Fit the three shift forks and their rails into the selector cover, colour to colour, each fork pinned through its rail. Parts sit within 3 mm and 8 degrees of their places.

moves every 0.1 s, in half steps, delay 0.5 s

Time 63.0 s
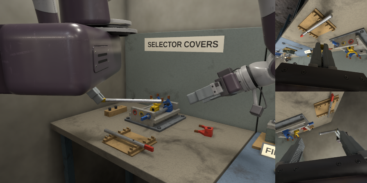C514 R545544401426549547439481423094e559454367 L467552428564576497505499600007e420442413

L506576490501460498500
L508568500501472498500
L510550506501484498500
L510532506501490496500
R498498499 L505514503
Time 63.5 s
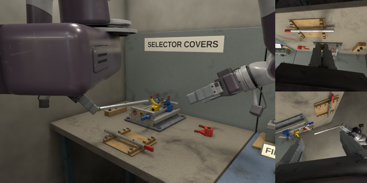C514 R545544401427549547439481423094e559454367 L464558418556577532450500587007e431447396

L502502501
hold
hold
hold
hold
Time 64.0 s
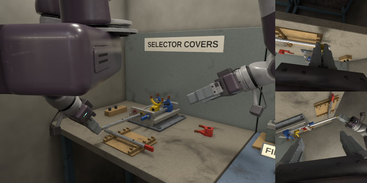C514 R545544401427549547439481423094e559453367 L466577417543577548426500568007e441463390

L504496499503500497500
L508494500505500496500
L509494504
L508494508
L509496510
L507496510
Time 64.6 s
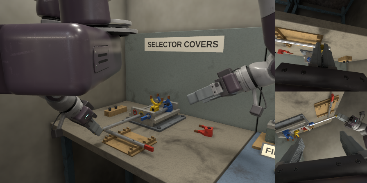C514 R545544401427549547439481423094e559454367 L466577418543576548426500567007e441464390

L511496511
L515496517
L521496523
L525496528
L529494531
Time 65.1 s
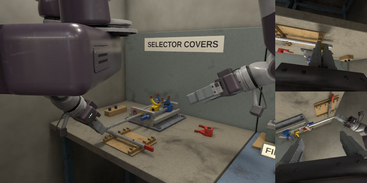C514 R545544401427549547439481423094e559454367 L469577420544575549426500567007e442464390

L530496533
L529494531
L524496527
L519494524
L519494522
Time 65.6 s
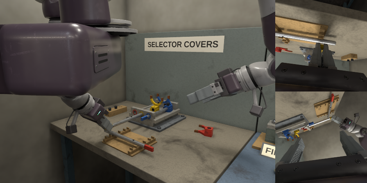C514 R545544401427549547439481423094e559454367 L474577425544575549426500567007e443465393

L520496521
L524496527
L529496531
L533494537
L532494535
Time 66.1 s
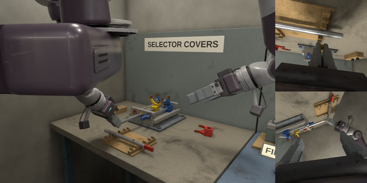C514 R545544401427549547439481423094e559454367 L482577434544576549426500567007e443466396

L530496533
L525496528
L520496521
L514496515
L508496508
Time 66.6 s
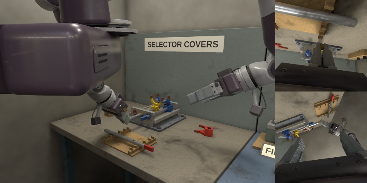C514 R545544401427549547439481423094e559454367 L490577443544576549426499567007e444468398

L505496503
hold
L499496498
hold
hold
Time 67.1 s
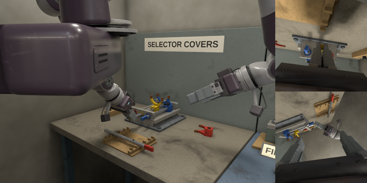C514 R545544401427549547439481423094e559454367 L496577449544575549426499567007e445472401

L502494499501502498500
L503492503
L506492507501502498500
L506494507501502498500
L505494505
L505494505
L506494507
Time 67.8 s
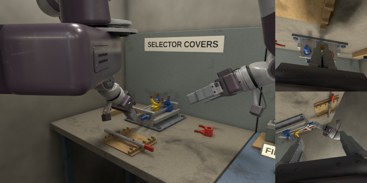C514 R545544401427549547439481423094e559454367 L497577450544576548426500567007e445472401

L508494506
L507494504
L505494505
L505494505
L505494505
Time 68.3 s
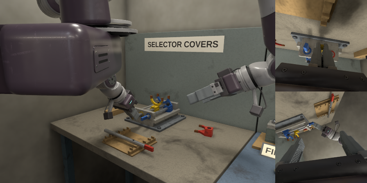C514 R545544401427549547439481423094e559454367 L498577452544576548426500568007e445472402

hold
hold
hold
R488500510499508498500 L502496501499500498517
R475502523499516496460
